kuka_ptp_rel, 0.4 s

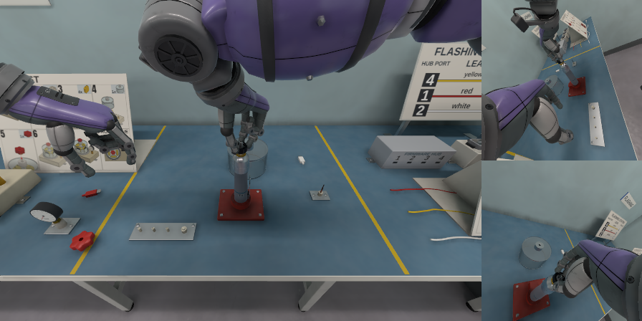R joints 153 12 -102 101 86 -101 124, 506 1 208, 0 0 -100, 77 -64 0, 16, tips 16 31 124, 26 62 125, 6 63 125, -10 43 56. L joints 142 77 -90 116 114 -69 -22, 450 235 203, 0 1 -100, -49 87 0, 32, tips 15 -14 124, 15 -79 126, 6 -44 74, -10 -40 65. Torso joints 310. Base. Head 0 40. Camera 202 0 420, 77 0 -64, 0 -100 0

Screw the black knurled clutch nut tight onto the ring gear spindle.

R: PTP_REL {A1 0.23, A2 0.03, A3 0.24, A4 -0.25, A5 0.20, A6 -0.22, A7 -0.34}
R: GRIP(21.6)
R: SET_thumb({thumb_x -6.7, thumb_y -21.9, thumb_z 7.3})
R: SET_index({index_x 3.2, index_y 13.9, index_z 4.2})
R: SET_middle({middle_x 0.6, middle_y 12.7, middle_z 4.4})
L: GRIP(32.1)
